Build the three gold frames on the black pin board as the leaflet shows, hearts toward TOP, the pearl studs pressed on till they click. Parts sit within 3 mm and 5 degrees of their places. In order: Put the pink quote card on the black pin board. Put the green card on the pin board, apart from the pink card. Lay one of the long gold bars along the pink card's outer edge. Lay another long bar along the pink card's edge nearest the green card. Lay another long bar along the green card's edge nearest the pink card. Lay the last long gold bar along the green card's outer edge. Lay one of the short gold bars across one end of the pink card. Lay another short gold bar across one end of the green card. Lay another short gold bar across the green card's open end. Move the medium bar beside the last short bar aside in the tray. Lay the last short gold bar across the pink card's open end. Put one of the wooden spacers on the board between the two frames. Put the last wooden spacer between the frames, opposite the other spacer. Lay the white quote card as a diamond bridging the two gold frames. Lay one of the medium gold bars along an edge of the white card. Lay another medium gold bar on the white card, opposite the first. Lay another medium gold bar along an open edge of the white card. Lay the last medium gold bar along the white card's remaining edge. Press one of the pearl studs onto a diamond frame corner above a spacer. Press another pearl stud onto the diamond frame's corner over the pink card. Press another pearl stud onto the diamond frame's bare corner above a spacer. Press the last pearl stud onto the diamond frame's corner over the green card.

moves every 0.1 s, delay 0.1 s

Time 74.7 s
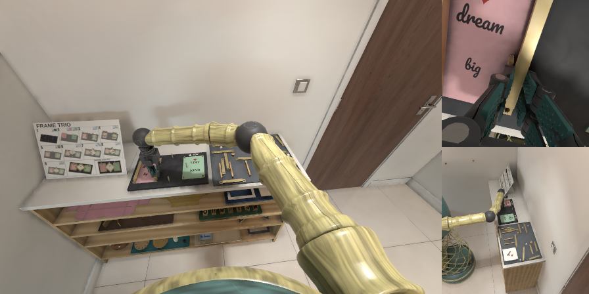C540 R415671401500600501599500511015e528589368 E491540

hold
hold
R500496500
R500490500
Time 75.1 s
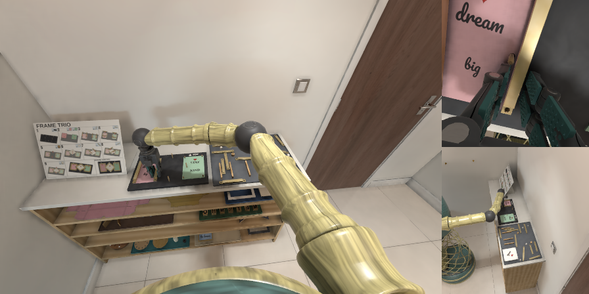C540 R415671401501600501599499511025e527589368 E491540

R500480500
R501468500
R505465502500501500500
R512471504500504500500
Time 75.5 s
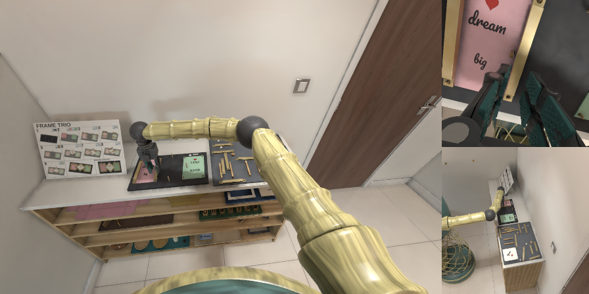C540 R415660401500600501599500511025e528584369 E491540

R522482507499507500500
R534492510499511500500e532497505
R542498513500514500500e539502505
R549501515500515500500e544499504
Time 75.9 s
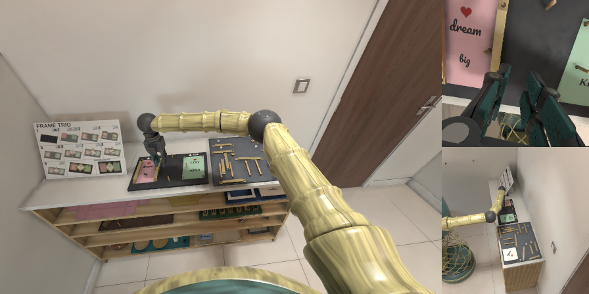C540 R424654404500600501600500500025e538579371 E491540

R552501516500516500500e547498502
R553500517500517500500
R553502516499517500500
R553502516499517499500
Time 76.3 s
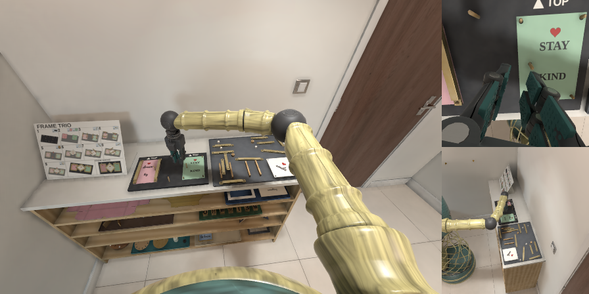C540 R450655411500600501596500473025e559579372 E491540

R552502517500517499500
R552501516500517500500e542502494
R552501515500517500500e543502492
R553502516500517499500e539502491
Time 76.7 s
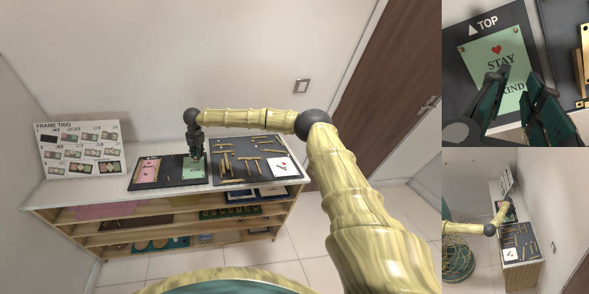C540 R473654418500600501586501449025e578577370 E491540

R552501517500517499500
R551502516499517500500
R552502516499517500500
R553502516500517499500
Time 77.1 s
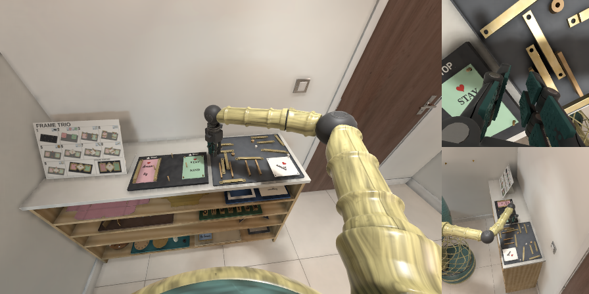C540 R496655425500600500570500428025e595578365 E491540

R552502516500517499500
R552501516500517500500e531503486
R552500516500516500500e530503486
R552501516500516500500e529501485
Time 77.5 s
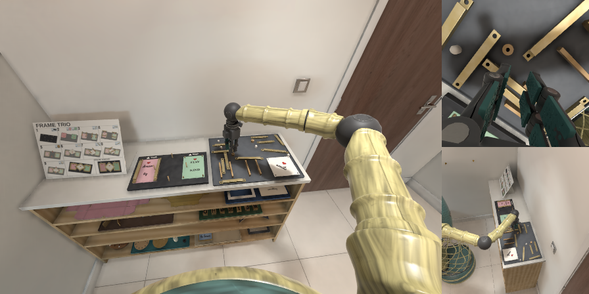C540 R520656432500600500549500413025e610577359 E491540

R552501516500517499500e524499487
R552502516500517499500e524501486
R551502516501517500500e521501488
R552502515500517500500e520502488
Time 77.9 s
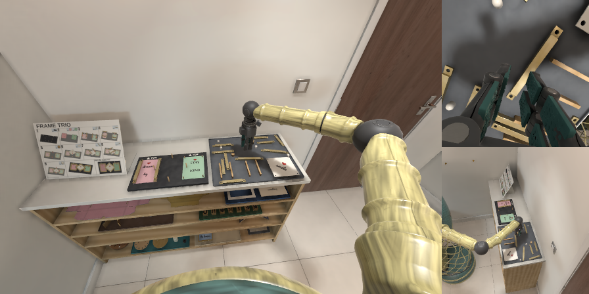C540 R543657439500600500525500403025e621578353 E491540

R552500516500517499500e517500489
R551501516500517499500
R549501515501516500500
R544504513501514500500
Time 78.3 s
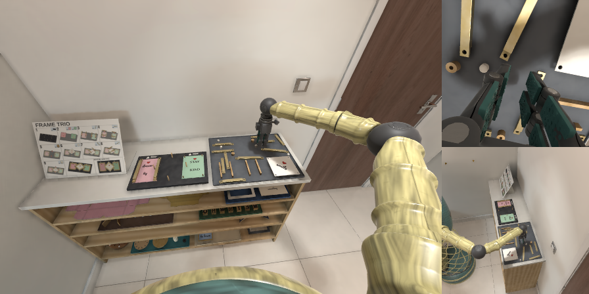C540 R566657446500600500499500400025e629578348 E491540

R534509510500511499500
R519515506500507499500
R508518503
R503516501
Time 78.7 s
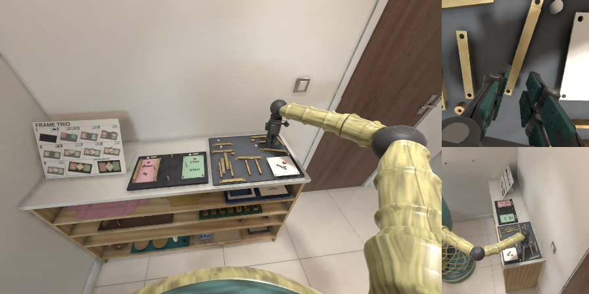C540 R579662450501600500485500401025e632579346 E491540

R500510500
R499505499
hold
hold
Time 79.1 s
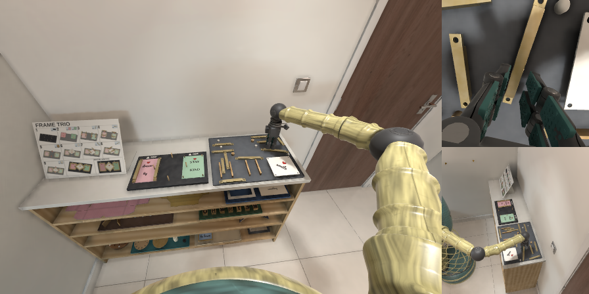C540 R579666450501600500485500401025e631581346 E491540

R498499500
R498501500
R498506500
R499510500
R499512500
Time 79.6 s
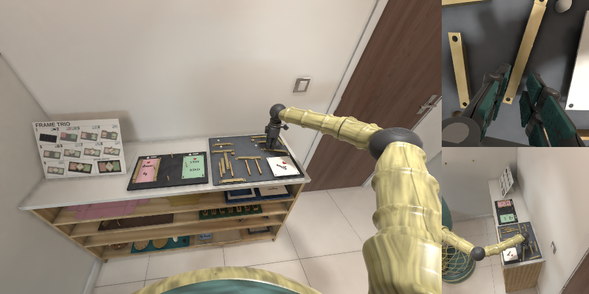C540 R579667450501600500485500401025e631582347 E491540

R500512500500501500500
R500510500e500507498
R500506499e501508498
R500503499e500503500
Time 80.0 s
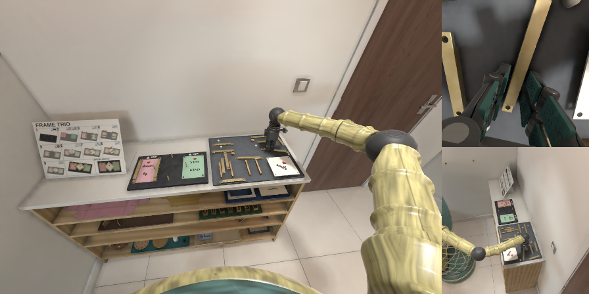C540 R579673450501600500484500401025e630585347 E491540

hold
hold
R499499499500500500475
hold
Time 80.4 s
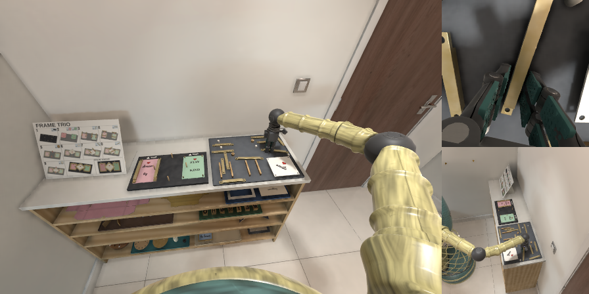C540 R579674450501600500484500401025e630586347 E491540

R500499500
hold
R499496500
R499489500
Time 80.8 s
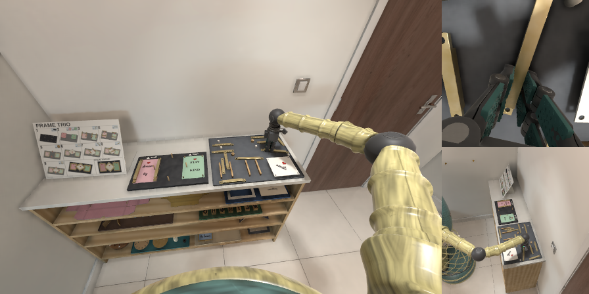C540 R579674450501600500484500401015e630586347 E491540

R499478499
R499466499
R495463497500497500500
R487468495500494500500
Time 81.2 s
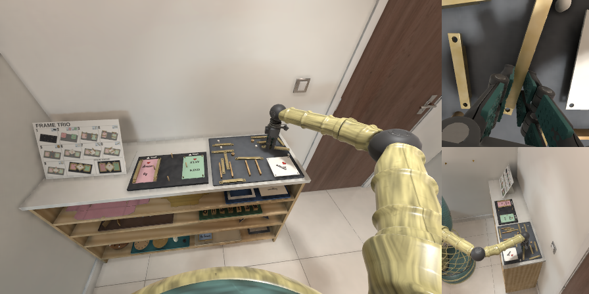C540 R579665450501600500484500401015e632582346 E491540

R478478492500491500500
R468487489500488500500
R461494486499485500500e492499506
R457497484499482500500e489501509
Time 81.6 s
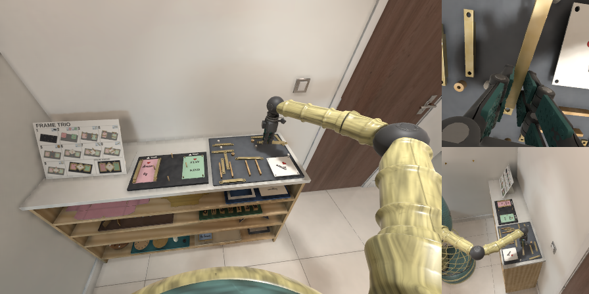C540 R570655447501600501497501400015e631577346 E491540

R455499483500481500500e488500509
R454499483500481500500e487499509
R454500483500481500500e484500511
R454500484500482500500e483500511
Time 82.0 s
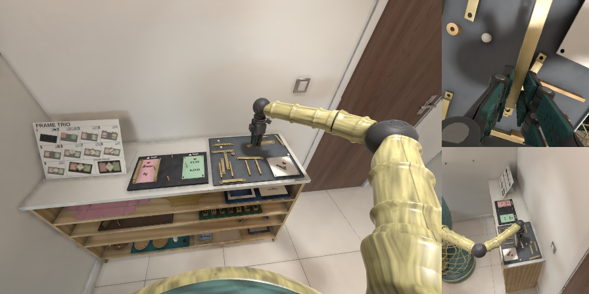C540 R550654440501600501525500403015e626577350 E491540

R454500484499482500500e482500511
R454499483499481501500e481500511
R454499483500481501500e480500512
R455499483500482500500e479500512
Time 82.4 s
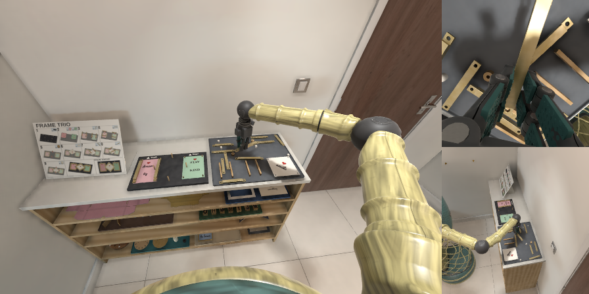C540 R530655433501600500552500414015e618577355 E491540

R455500483500481500500e476501513
R454500484500481500500e476502513
R454500484500481500500
R455499483500482500500
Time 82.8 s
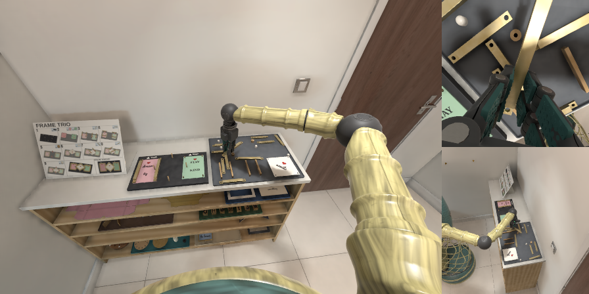C540 R510654426501600501574500433015e608577360 E491540

R455499483500482501500
R454500483500481501500
R454500483500481500500
R454500483500481500500e467504510
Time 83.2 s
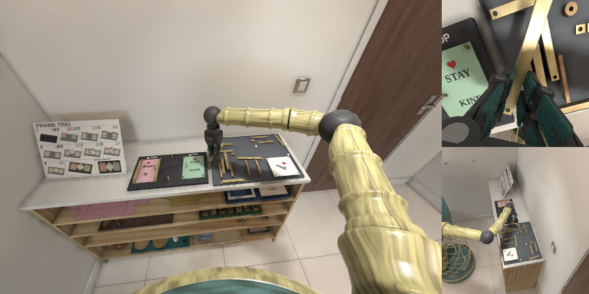C540 R490654419500600501590500456015e595576365 E491540

R455499483500482500500
R455500483500482500500
R456499484500482501500
R457500485500482501500
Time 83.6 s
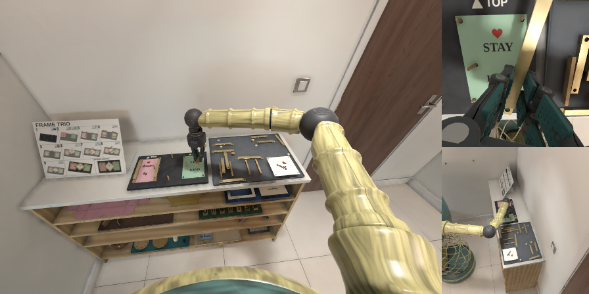C540 R470654412501600501599500483015e580576369 E491540

R462502486500484500500
R469506488500487500500
R480512492500492500500e484513501
R490520496500496501500e492518500
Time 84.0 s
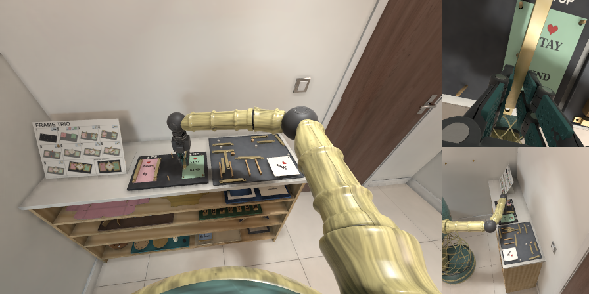C540 R454655406500600500600500507015e566577371 E491540

R496524499500498501500e495514500
R498521499
R499512499
R499503500
